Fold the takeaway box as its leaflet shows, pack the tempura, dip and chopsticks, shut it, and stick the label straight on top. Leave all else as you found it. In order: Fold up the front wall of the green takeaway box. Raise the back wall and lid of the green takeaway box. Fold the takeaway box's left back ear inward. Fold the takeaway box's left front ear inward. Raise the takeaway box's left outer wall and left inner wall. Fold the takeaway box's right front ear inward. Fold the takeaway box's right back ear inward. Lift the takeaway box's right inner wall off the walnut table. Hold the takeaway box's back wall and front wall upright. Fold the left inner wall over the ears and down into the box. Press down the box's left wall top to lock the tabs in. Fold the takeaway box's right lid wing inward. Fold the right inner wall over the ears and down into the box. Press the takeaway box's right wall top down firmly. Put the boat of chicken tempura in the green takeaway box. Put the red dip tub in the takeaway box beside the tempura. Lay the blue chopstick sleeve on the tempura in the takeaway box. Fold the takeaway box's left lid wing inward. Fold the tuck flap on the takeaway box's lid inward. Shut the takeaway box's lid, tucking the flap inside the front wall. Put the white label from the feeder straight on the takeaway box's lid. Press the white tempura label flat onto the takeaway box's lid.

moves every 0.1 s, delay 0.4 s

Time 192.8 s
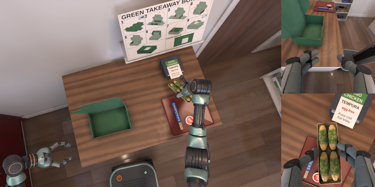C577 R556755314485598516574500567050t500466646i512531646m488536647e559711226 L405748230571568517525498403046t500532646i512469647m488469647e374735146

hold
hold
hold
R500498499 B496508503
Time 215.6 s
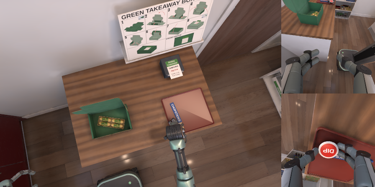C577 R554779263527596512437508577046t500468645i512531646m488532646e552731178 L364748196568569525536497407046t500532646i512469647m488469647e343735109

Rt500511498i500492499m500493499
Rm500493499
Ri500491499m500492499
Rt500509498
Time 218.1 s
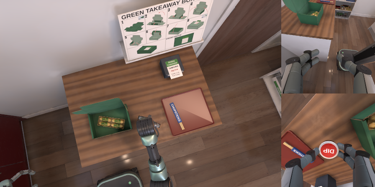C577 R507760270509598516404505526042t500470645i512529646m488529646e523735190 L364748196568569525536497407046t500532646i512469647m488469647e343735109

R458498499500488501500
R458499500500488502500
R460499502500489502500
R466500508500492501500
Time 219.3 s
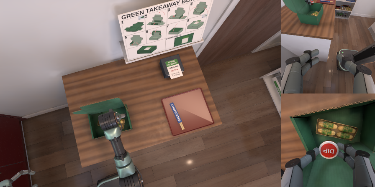C577 R461760278498599517401500487042t500470645i512529646m488529646e488728196 L364748196568569525536497407046t500532646i512469647m488469647e343735109

R501499500
R501504502500501500500
R500511506501504500500
R499517508502505500500
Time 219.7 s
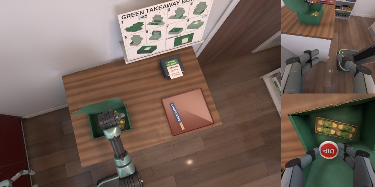C577 R461760278497598517401500487042t500470645i512529646m488529646e488727196 L364748196568569525536497407046t500532646i512469647m488469647e343735109

R499520507501504500500
R500522504
R500522503
R501521501
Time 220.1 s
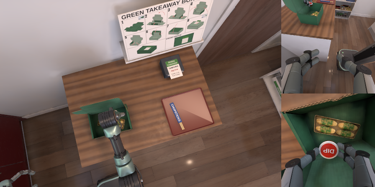C577 R461763280498598518400500490042t500470645i512529646m488529646e488727197 L364748196568569525536497407046t500532646i512469647m488469647e343735109

R501518500
R501515499
R501513499
R501508499t500505499i500496499m500497499
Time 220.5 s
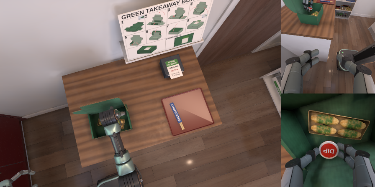C577 R460773283499598519400500493042t500470645i512529646m488529646e488726197 L364748196568569525536497407046t500532646i512469647m488469647e343735109

Rt500499500i500499500m500499500
Rt500498500i500502500m500502500
Rt500497500i500503500m500503500
Rt500497500i500504500m500504500
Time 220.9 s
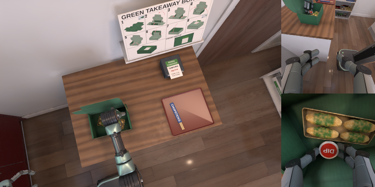C577 R461780283499598519400500493042t500470645i512529646m488529646e488727197 L364748196568569525536497407046t500532646i512469647m488469647e343735109

Rt500496500i500505500m500505500
hold
hold
Ri500501500m500501500
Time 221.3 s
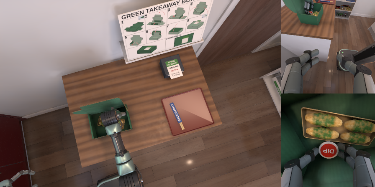C577 R461780283499598519400500493047t500467645i512531647m488531647e488727196 L364748196568569525536497407046t500532646i512469647m488469647e343735109

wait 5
R502499499
hold
hold
hold
R501494499
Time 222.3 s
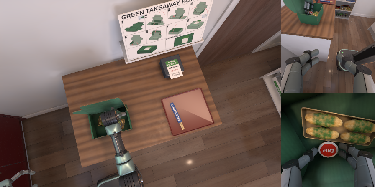C577 R461780283499598519400500493054t500464645i512535646m488535646e488727196 L364748196568569525536497407046t500532646i512469647m488469647e343735109

R501489498
R501482497
R501477494
R503468489
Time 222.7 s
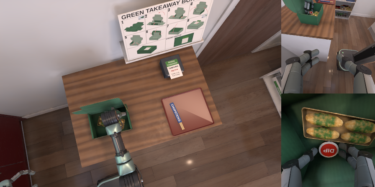C577 R461780283499598519400500493054t500464645i512535646m488535646e488727196 L364748196568569525536497407046t500532646i512469647m488469647e343735109

R507463482
R514465476500501500500
R521473473500502500500
R528483474500506501500
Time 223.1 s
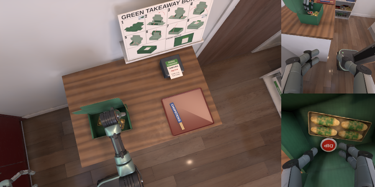C577 R461772281499598519400500493055t500464645i512535646m488535646e488728196 L364748196568569525536497407046t500532646i512469647m488469647e343735109

R532492480499512503500
R534497489499519504500
R534499495499524505500
R533500498499527506500
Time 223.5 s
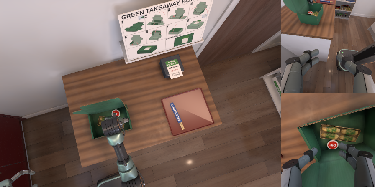C577 R467758271499598520400499495055t500464645i512535646m488535646e491733191 L364748196569569525536497407046t500532646i512469647m488469647e343735109

R533499499499528507500
R534499499499528507500
R534498499500528507500
R534498500499528506500
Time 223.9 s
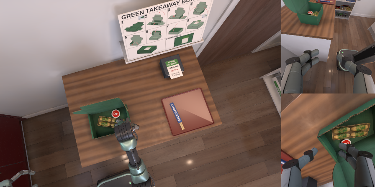C577 R482757267498598520403493525055t500464645i512535646m488535646e503738189 L364748196568569525536497407046t500532646i512469647m488469647e343735109

R534498500499528506500
R532498501499528507500
R533498501499529507500
R533498501499528507500
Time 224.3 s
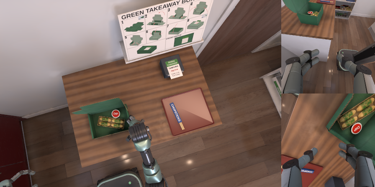C577 R496757267496598520423484562055t500464645i512535646m488535646e518738188 L364748196568569525536497407046t500532646i512469647m488469647e343735109

R531498501499525506500
R519498500500516504500
hold
R500499499
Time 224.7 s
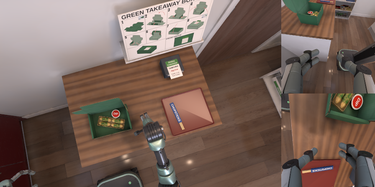C577 R510757268495598520458480588055t500464645i512535646m488535646e533735188 L364748196568569525536497407046t500532646i512469647m488469647e343735109

hold
hold
hold
Rt500498501i500502501m500502501
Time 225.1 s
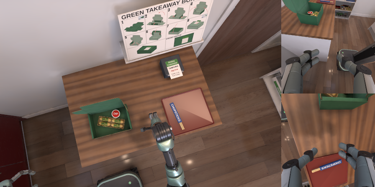C577 R517756268494598521477478595055t500464645i512535646m488535646e542732186 L365748196568569525536497407046t500532646i512469647m488469647e343735109

R500499499t500489503i500511503m500511503
Rt500477504i500522503m500522503
Rt500467500i500533500m500533500
Rt500472497i500525498m500525498
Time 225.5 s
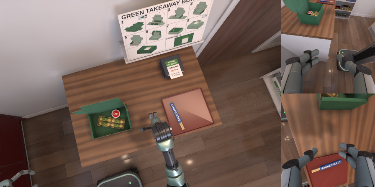C577 R517756268494598521477478595055t500464645i512535646m488535646e542732186 L364748196568569525536497407046t500532646i512469647m488469647e343735109

Ri500519497m500519497
Rt500492498
Rt500497499
hold
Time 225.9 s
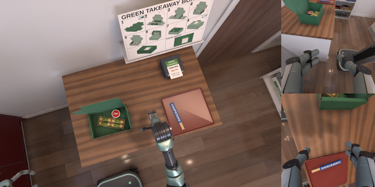C577 R517756268494598521476478595107t500437649i512561650m488561650e542732186 L364748196568569525536497407046t500532646i512469647m488469647e343735109

R504499499499503500500t500509500i500491500m500491500
R511500499499509502500t500512500i500488500m500488500
R516500499499513503500t500511499
R517500499499514504500t500509499i500491499m500491499
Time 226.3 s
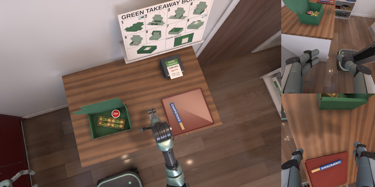C577 R517756268494598521476478595126t500425646i512574647m488574647e542732186 L364748196568569525536497407046t500532646i512469647m488469647e343735109

R517500499499515504500t500507499i500490499m500490499
R517500499499515504500t500506500i500489499m500489499
R516500499499515503500t500506500i500489500m500489500
R516500500499515503500t500506501i500488498m500488498
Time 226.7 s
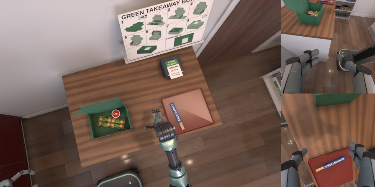C577 R521757268494598520491479597108t500437646i512563647m488563647e545730186 L364748196568569525536497407046t500532646i512469647m488469647e343735109

R517500499499515504500t500507500i500487493m500487493
R516500499500515504500t500508500i500487489m500487489
R517499499499515504500t500508499i500487486m500487486
R517500499499516504500t500509495i500489490m500489490
